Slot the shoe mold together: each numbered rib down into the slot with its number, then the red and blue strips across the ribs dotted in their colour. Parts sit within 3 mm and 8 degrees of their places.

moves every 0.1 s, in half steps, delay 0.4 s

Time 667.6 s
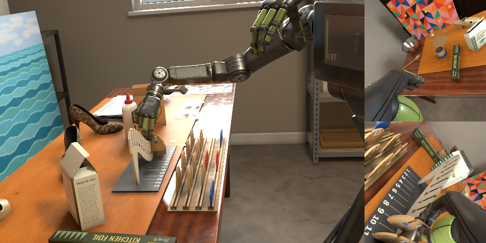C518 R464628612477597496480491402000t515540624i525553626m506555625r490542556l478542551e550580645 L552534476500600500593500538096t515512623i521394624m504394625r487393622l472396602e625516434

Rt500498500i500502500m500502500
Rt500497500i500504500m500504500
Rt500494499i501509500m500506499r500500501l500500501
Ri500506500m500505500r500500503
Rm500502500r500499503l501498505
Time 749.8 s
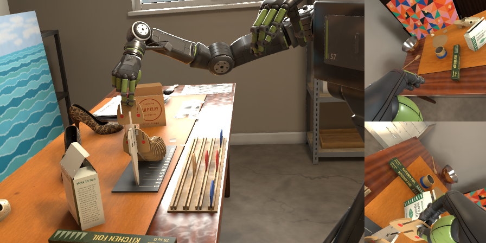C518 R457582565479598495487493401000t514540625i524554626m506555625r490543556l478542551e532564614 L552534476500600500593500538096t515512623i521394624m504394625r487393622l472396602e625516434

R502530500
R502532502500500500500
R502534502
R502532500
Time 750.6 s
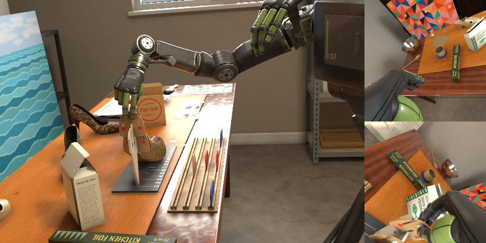C518 R457593565477597497482493402000t514540625i524554626m506555625r490543556l478542551e535572616 L553534476500600500593500538096t515512623i521394624m504394625r487393622l472396602e625516434

hold
hold
hold
Rt502509497i499495498m500496498
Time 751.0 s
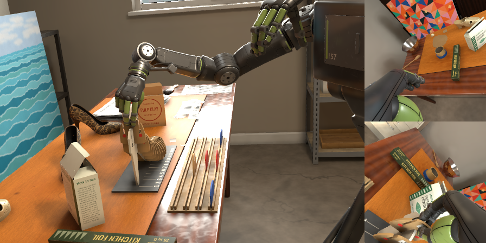C518 R457599565477597497482493402000t514540625i524554626m506555625r490543556l478542551e536574616 L553534476500600500593500538096t515512623i521394624m504394625r487393622l472396602e625516434

Rt501503499i500498499m500499499
Rt500499500i500501500m500501500
Rt500497500i500503500m500503500
Rt500495500i500505500m500505500
Rt501493500i500506500m500507500r500498504l501498502
Rt501495500m500503500r500499504l501497503
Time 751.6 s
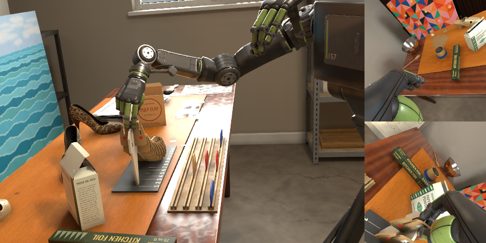C518 R457600565477597497482493402001t514539625i524554626m506556625r490543556l478542551e537575616 L553534476500600500593500538096t515512623i521394624m504394625r487393622l472396602e625516434

Rt501498500i500502500r500498507l500499504
R502492500l500499503
R502470500504498499500r500500504
R502448502510494497500r500500502l501500502
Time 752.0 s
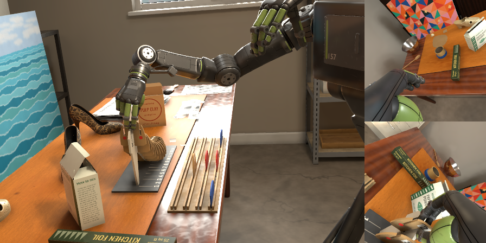C518 R457601565477597497482493402012t514534625i524560626m506562625r490541558l478541552e537575616 L552534476500600500593500538096t515512623i521394624m504394625r487393622l472396602e625516434

R503458512510494497500r500500502l501500502
R503480520508494497500r500500502
R502498518r500500502l500500502
R503504508l500500502
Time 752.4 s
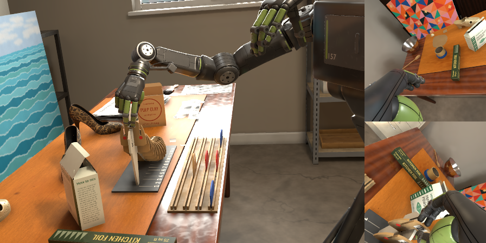C518 R457597565477597499483495402013t515533625i524561626m506561625r490541563l478539556e536574615 L552534476500600500593500538096t515512623i521394624m504394625r487393622l472396602e625516434

R504514501
R502518500
R502522500
R502526502
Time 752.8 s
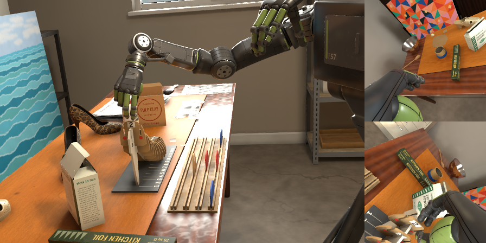C518 R457593568479598503487500401013t515533625i524561626m506561625r490540566l479539558e534568615 L553534476500600500593500538096t515512623i521394624m504394625r487393622l472396602e625516434

R502528502
R502526502
R502516502
hold
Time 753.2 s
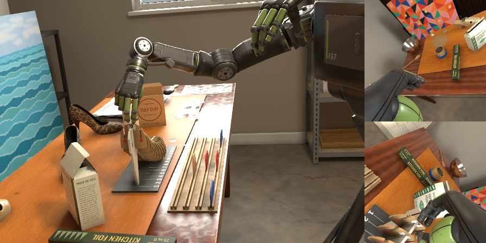C518 R457597568479598502487499401013t515533625i524560625m506561625r490540566l479539559e534570615 L553534476500600500593500538096t515512623i521394624m504394625r487393622l472396602e625516434

hold
hold
R513492504502506500500i500502501
R525482509502514500500
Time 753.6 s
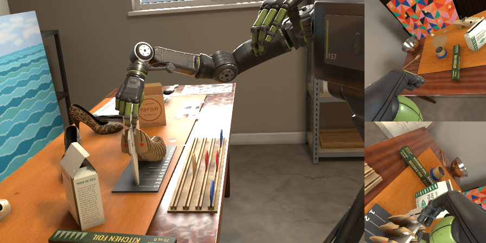C518 R457600568479598502487499401013t515533625i524560625m506561625r490540566l479539559e535572615 L553534476500600500593500538096t515512623i521394624m504394625r487393622l472396602e625516434

R542490511500530502500
R558508511498546502500i500499500
R562522510498554500500
R562526510498556500500
R560528509498556502500
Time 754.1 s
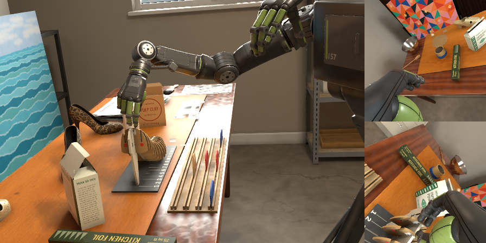C518 R459598569479598504482500402013t515533625i524561626m506561625r490540566l479539559e536574618 L552535476500600500593500538096t515512623i521394624m504394625r487393622l472396602e625516434

R560530509498556502500
R560530511498556500500
R560528511498556500500
R558528511500558502500e542544481
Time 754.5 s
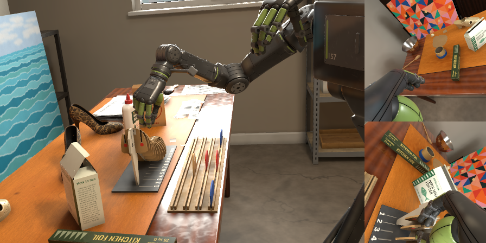C518 R472602571481598511447499415013t515533625i524560626m506561625r490540566l479539559e547587627 L553534476500600500593500538096t515512623i521394624m504394625r487393622l472396602e625516434

R558530509500556502500
R556534509500556500500
R552538510498556500500
R547546508498556500500
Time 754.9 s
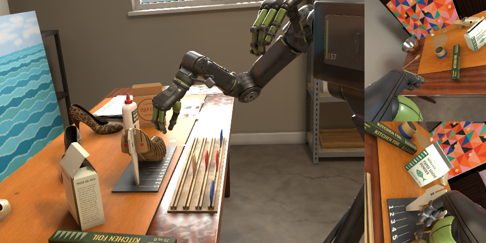C518 R484609574485597516417496444013t515533625i524560626m506561625r490540566l479539559e557597630 L552534476500600500593500538096t515512623i521394624m504394625r487393622l472396602e625516434

R539550507500554502500
R527548507502538502500
R515544504500522500500
R504526501500510500500
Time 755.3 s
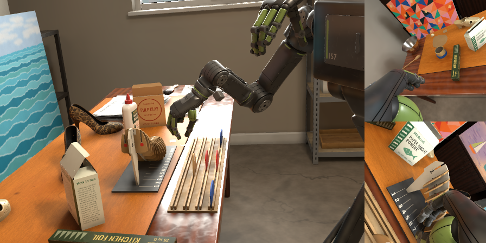C518 R496617576491598520402495484013t515533625i524560626m506561625r490540566l479539559e566605625 L553534476500600500593500538096t515512623i521394624m504394625r487393622l472396602e625516434

R502510502
hold
hold
hold
